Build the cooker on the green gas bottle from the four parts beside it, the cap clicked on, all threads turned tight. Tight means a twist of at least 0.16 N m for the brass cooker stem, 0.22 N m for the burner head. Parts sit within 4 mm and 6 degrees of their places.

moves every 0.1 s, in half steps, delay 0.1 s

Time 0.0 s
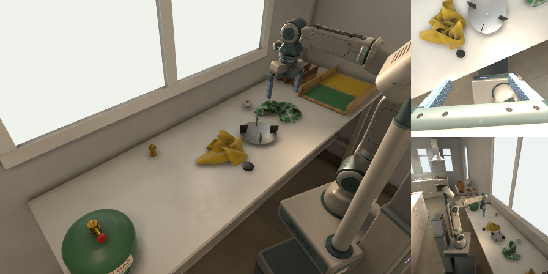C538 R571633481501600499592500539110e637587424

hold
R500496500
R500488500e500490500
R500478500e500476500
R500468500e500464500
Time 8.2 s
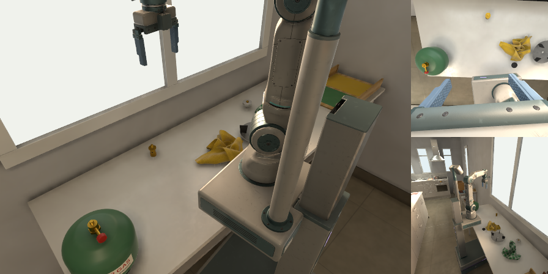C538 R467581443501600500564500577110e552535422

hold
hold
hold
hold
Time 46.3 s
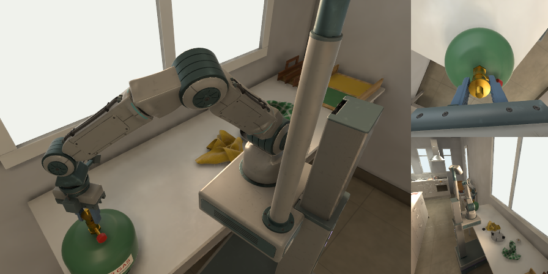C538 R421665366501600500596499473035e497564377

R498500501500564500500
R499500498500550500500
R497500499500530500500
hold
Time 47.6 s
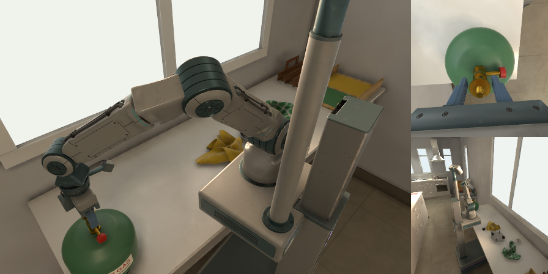C538 R421665366500600500569500428046e499566373

R501448511500498500500
R504456523500496500500
R504462551500494500500
R509468580500492500487
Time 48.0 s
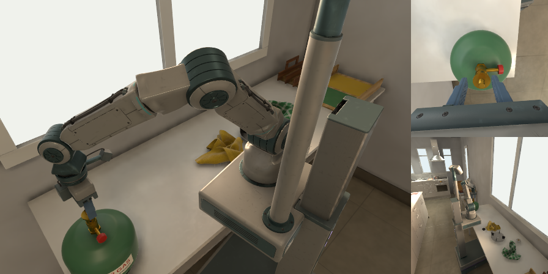C538 R421656369500600500570500429046e502562376

R514478605500490500500
R516486613498490501500
R517494615500490500500e506474547
R522500614500490500500e504478544
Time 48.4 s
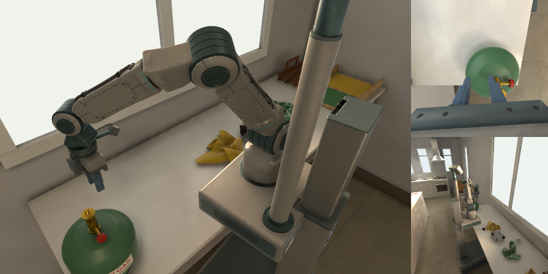C538 R423651388500600499575500434033e504555386

R525504612500490500500e504480544
R528506613500490500500
R530508612501490502500
R532512608500492500500
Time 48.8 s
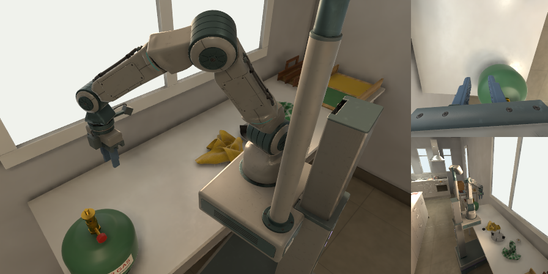C538 R428651411499600499579500439033e504550395

R537514608500492500500
R539514609500490500500
R543516607501490502500
R546518605500490500500
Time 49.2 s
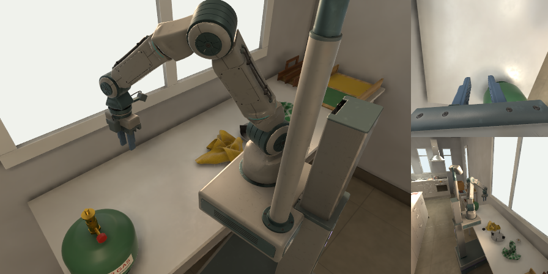C538 R435654434499600498583500445033e504548405

R550518603500490500500
R551518602500490500500
R555520600500490500500
R557522596500490500500
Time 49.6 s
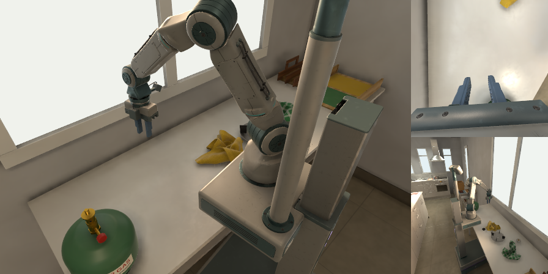C538 R445658456499600498587500451033e504547416

R561522594500490500500e492504542
R566524591500490500500
R568524590502490499500
R571524588502492499500
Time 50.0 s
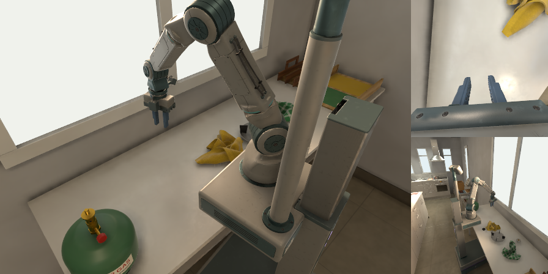C538 R458663475499600497591500458033e502547425

R575524586500492500500
R577526583500490500500
R580526579500490500500
R582526575500490500500
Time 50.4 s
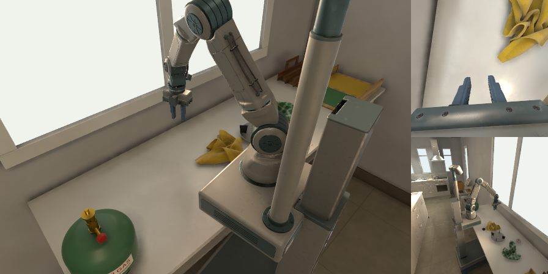C538 R473668493499600497593500464033e502549438

R586526573500490500500
R587528572500490500500
R590528568500490500500
R591528566500490500500
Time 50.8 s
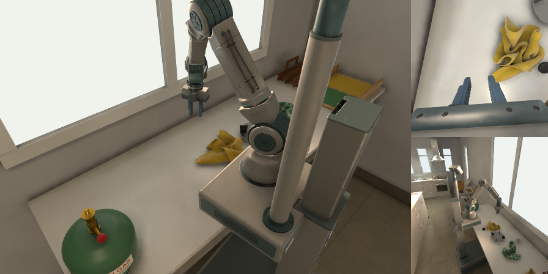C538 R491674509499600496596500470033e504551451

R593528562500490500500
R594530559500490500500
R597530557500490500500e525526564
R598530554500490500500e528528565
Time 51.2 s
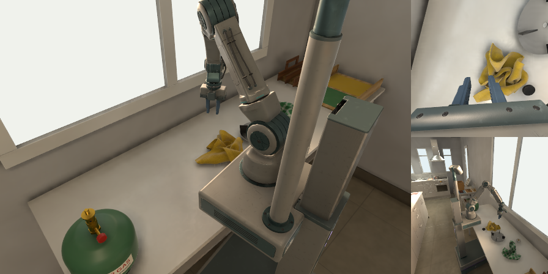C538 R510680522499600495597500478033e509555466

R600530549499490498500
R601530548501490497500
R602532545502490499500
R603534543500490500500
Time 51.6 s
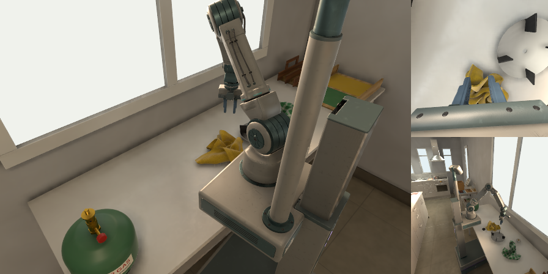C538 R531686533499600495599500485033e516561479

R603534540500490500500
R602536538500492500500
R601540535500492500500
R596542530499490498500
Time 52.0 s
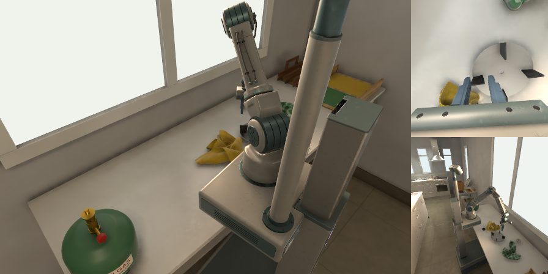C538 R552694541499600494600500492033e528568492

R567534520
R533522509500496500500
R508510502
R503504501
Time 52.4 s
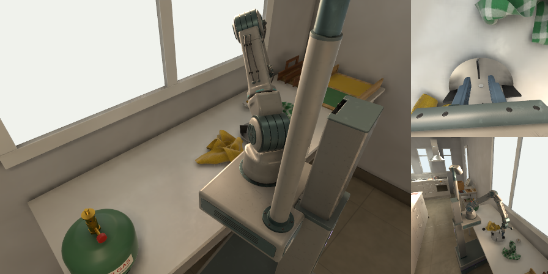C538 R566701546500600493600500497033e538575499

hold
R500500500
hold
hold
R497514499
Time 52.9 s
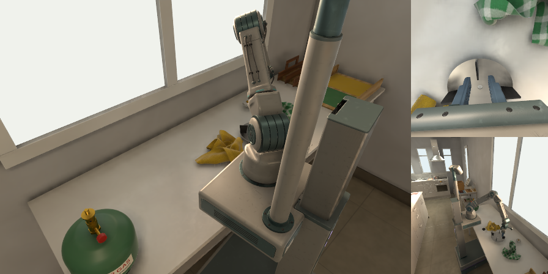C538 R567701546500600494600500497033e538576499

R496528500
R496542500
R498546501
R497540499
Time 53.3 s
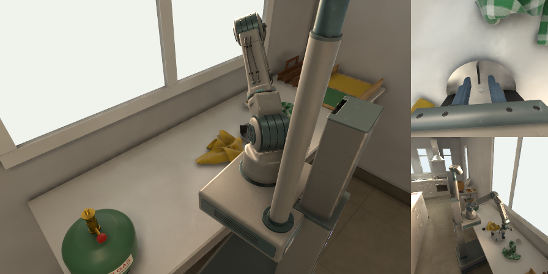C538 R566706546500600494600500497033e538579502

R497528499
R500516500
R502510499
R500504500
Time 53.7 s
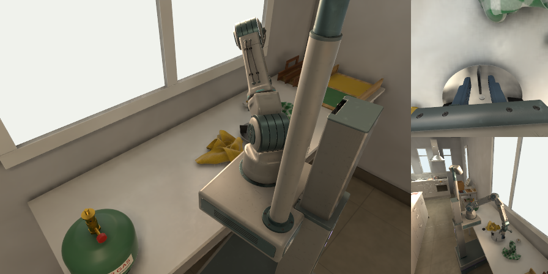C538 R565713546500600494600500497033e539583504

hold
R500498500500500500468
hold
hold
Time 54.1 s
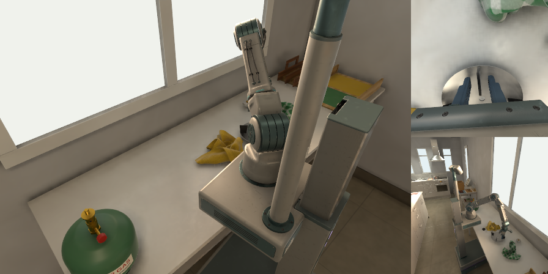C538 R565713546500600494600500497025e539584504

R500500500
hold
hold
R497476499500498500500
R492450498500494500500
